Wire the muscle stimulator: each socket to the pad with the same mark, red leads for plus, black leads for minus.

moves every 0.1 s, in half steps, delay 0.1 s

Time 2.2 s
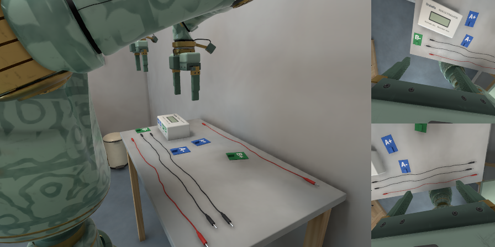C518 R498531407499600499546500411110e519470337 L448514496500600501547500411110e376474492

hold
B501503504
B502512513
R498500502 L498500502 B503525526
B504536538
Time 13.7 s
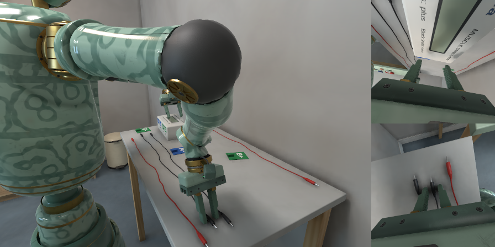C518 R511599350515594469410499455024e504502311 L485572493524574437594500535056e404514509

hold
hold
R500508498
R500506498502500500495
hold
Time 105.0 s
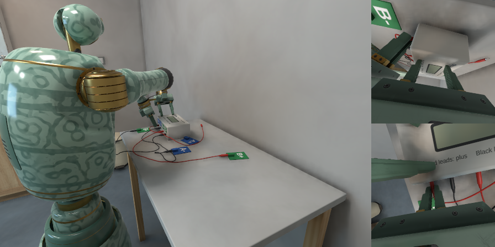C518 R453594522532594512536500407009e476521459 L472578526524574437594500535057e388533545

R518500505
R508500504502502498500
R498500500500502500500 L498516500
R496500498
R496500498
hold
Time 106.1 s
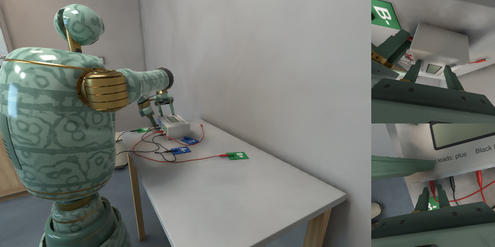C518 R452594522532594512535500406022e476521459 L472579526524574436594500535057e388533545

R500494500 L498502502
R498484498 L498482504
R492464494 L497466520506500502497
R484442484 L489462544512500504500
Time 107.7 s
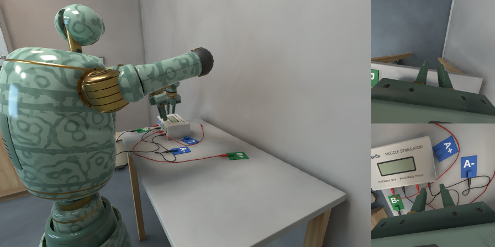C518 R471572481517598508541501409033e512504426 L474587561490597523593501537024e410518534

hold
hold
L500500498
hold
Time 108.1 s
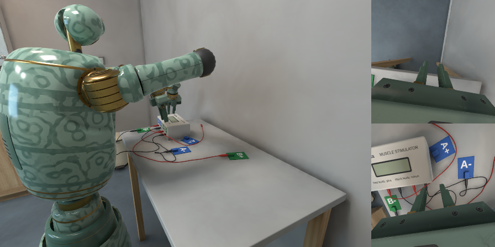C518 R472573479516598507541500409033e513505423 L474588563487594531593500538024e412519532

L500500498
L500500498
hold
L500500498
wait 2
B501500496
B502500483
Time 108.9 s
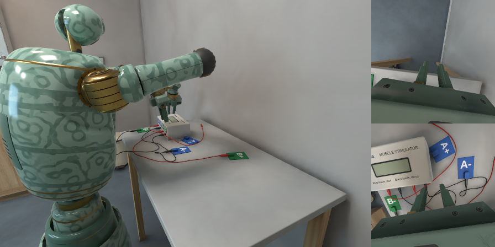C518 R472573479516598507541500409033e513505423 L474588563487594531593500537024e412519532

B504500465
B506499449
B508499438
B508499434
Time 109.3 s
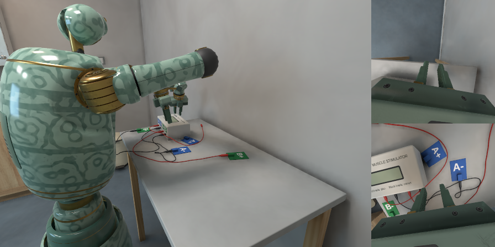C518 R479573472517598506533500406033e515505413 L488588556490594532596500529024e424519531

B508499434
B507499442
B506499454
B504499471
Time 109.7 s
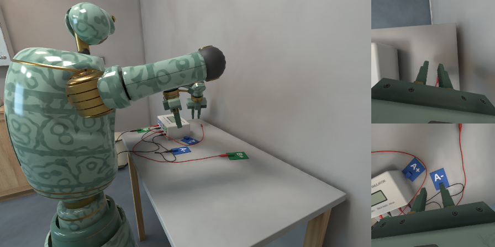C518 R491573455517598503515500401033e515505391 L516588536496594534599500511024e448519523

B502500488
hold
hold
hold
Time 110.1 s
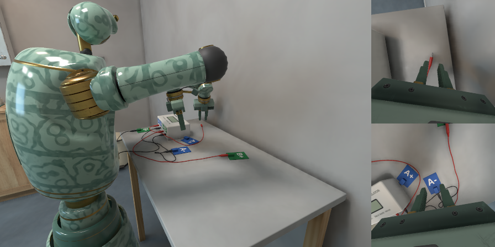C518 R494573451517598502510500400033e515505385 L523588530498594534600500506024e454519521

hold
R503508520502520504500
R507518540504540510500
R510526554504552512500
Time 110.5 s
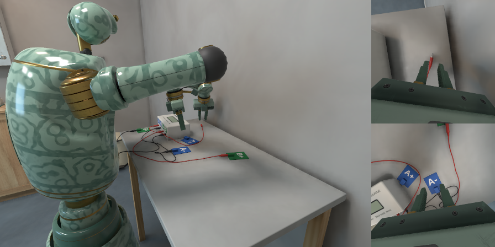C518 R494573452516599501505501400033e515505386 L523588530498594534600500506024e454519521

R510528556506556512500
R510526558506558512500
R510526558506558514500
R512528560508560514500
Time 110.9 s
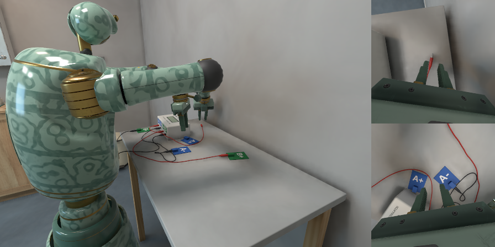C518 R496579463508600500466502406033e514513395 L523588530498594534600500506024e454519521

R512528560508558512500
R510524554506552510500
R507520548506546510500
R505512530504530506500
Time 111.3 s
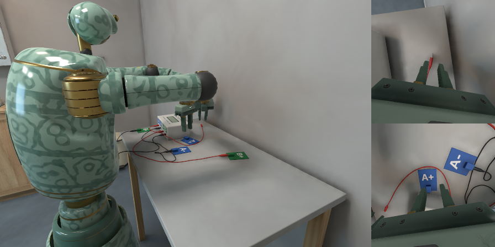C518 R499585476499600502431501427033e511522403 L523588530498594534600500506024e454519521

hold
hold
hold
R494518508502498498500
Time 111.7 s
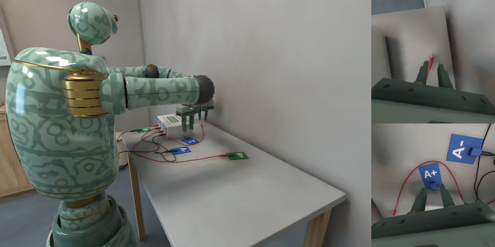C518 R499586479496600504422500437033e510524405 L523588530498594534600500506024e454519521

R490536516502496498500
R488544516
R492538512
R496536506
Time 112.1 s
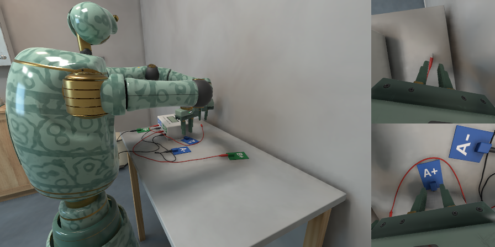C518 R498591482497600505423501436033e508528408 L523588530498594534600500506024e454519521

R496530502e494526504
R498518500
hold
hold
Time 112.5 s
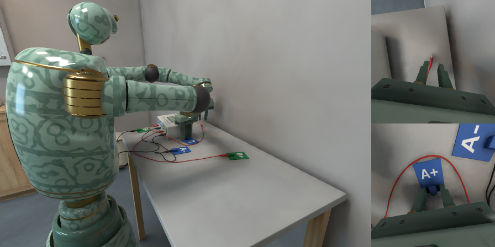C518 R497599483497600505423501436033e507533409 L523588530498594534600500506024e454519521

R498500498500500500467
hold
hold
hold
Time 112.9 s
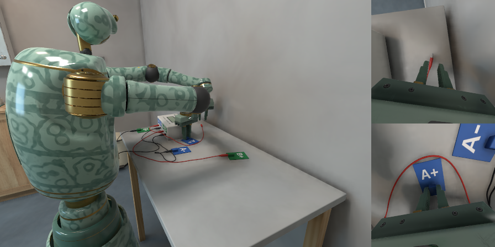C518 R497599483497600505423501436017e507533409 L523588530498594534600500506024e454519521

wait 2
R510486484500492500500
R523476469500484500500
R533480457500470500500
R535490455498460500500
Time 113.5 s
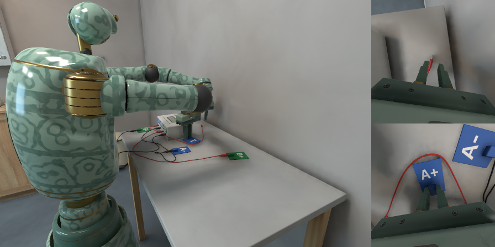C518 R499597480497600505427501432017e509531405 L523588530498594534600500506024e454519521

R531496461498450500500
R525496469500444500500
R523498471500442498500
R521500473498442498500
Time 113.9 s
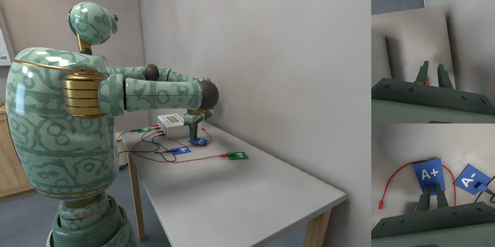C518 R506595472495600503454501411017e513527398 L523588530498594534600500506024e454519521

R523500473498440500500
R523498473500440500500
R523498471500442500500
R523498473500442500500
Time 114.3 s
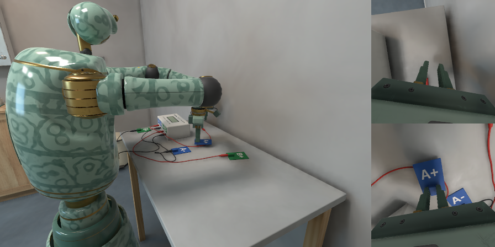C518 R511596466495600501495501400017e514524394 L523588530498594534600500506024e454519521

R523502475498444500500
R519508475498448500500
R513514482500464498500
R508516488500480498500
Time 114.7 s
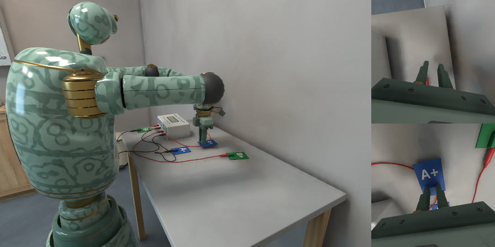C518 R516596461494600499535501406017e515522391 L523588530498594534600500506024e454519521

R502512494500492500500
hold
hold
hold
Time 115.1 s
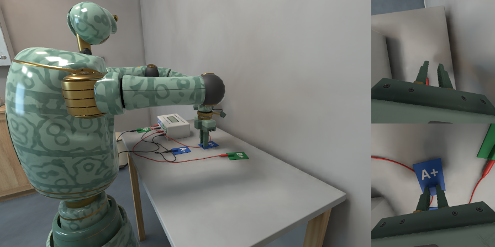C518 R517598460495600499544501410017e515523390 L523588530498594534600500506024e454519521

R506492484 L499500482500490500500
R513480468 L501502462500480500500
R521486449e509494452 L500502444502472500500
R522498443 L500502436502468500500
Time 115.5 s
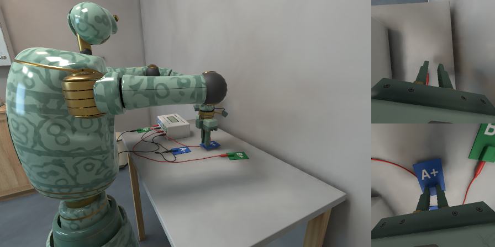C518 R519596455495600499543501410017e516521387 L523589525495594533599500515024e456519518

R513512462 L500504442500472500500
R504518486 L501504456500478500500
R500514498 L499500478500488500500
L498498492
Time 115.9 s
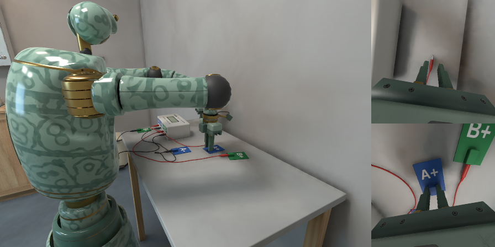C518 R522599449495600498543501410017e517522380 L523590514488594532594500533024e460521509

hold
hold
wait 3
L498498502
hold
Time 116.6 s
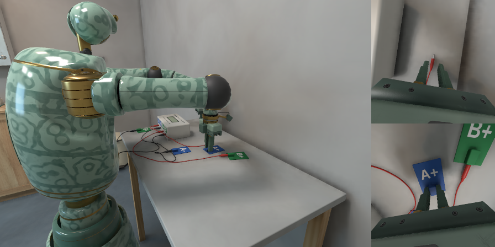C518 R522599449495600499543501410017e517523380 L523590514488594532594500533024e460521509

hold
hold
L500516496500498498500
L500534494
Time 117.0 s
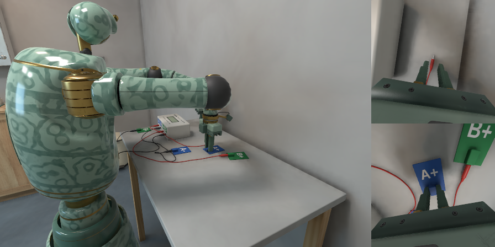C518 R522599449495600498543501410017e517523380 L523590514488594532594500533024e460521509

L500536496
L500528498
L500524498
L500522500
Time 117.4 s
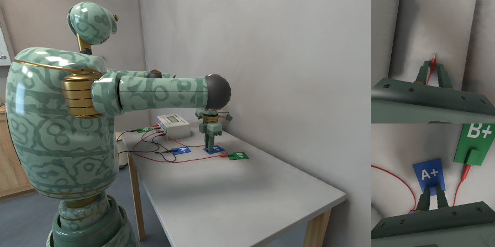C518 R522599449495600498543501410017e517523380 L523596514489594532594500534024e460525507

L500512500
hold
hold
L498502498500500500496
hold
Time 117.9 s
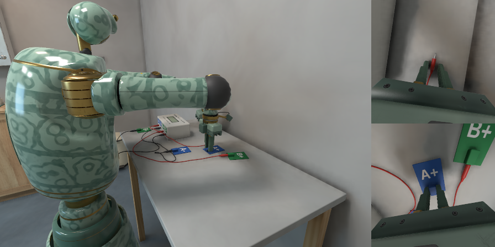C518 R522599449495600498543501410017e517523380 L523599514489594532594500534024e460527506

hold
L500502500500500500480
hold
hold
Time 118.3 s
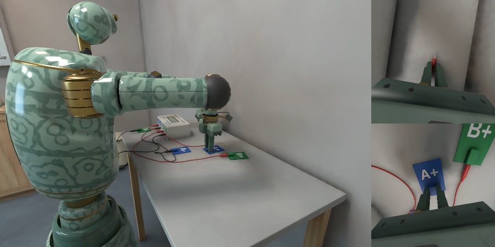C518 R522599449495600498543501410017e517523380 L523599513489594532594500534010e460527506

hold
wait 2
L500500500500500500510
L500498500500500500507
L498496502
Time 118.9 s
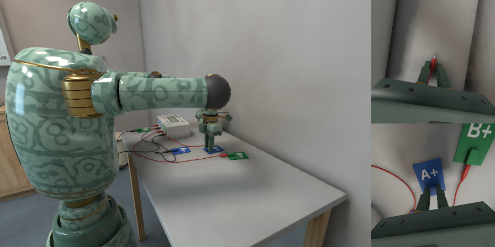C518 R522599449495600498543501410017e517523380 L523599513489594532594500534019e460527506

L498498504
L498500502
L498504500
hold
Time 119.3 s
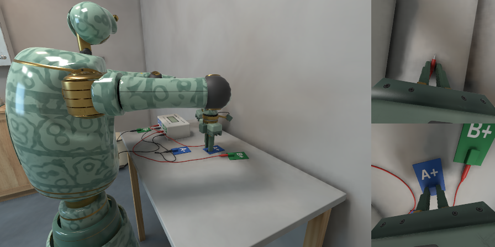C518 R522599449495600498543501410017e517523380 L523599514489594532594500534016e460527507

L498504500500500500485
hold
hold
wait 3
R500500502500500500521
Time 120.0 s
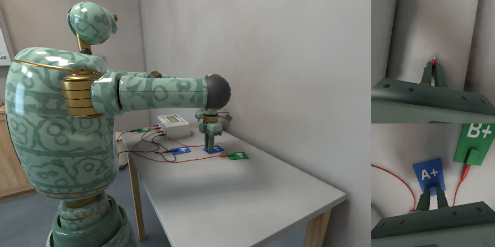C518 R522599449495600498543501410017e517523380 L523599514489594532594499534009e460527507

hold
R498500500
hold
R500496500 L498494500
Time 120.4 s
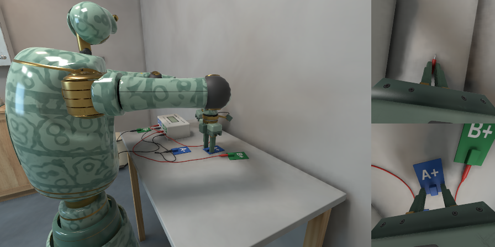C518 R521599449495600498543501410038e517523380 L523599514489594532594499534009e460527507

R500490500 L498478500
R500478500 L498456494500506500500
R498464500 L497440482500518500500
R504450488 L495434470500530500500
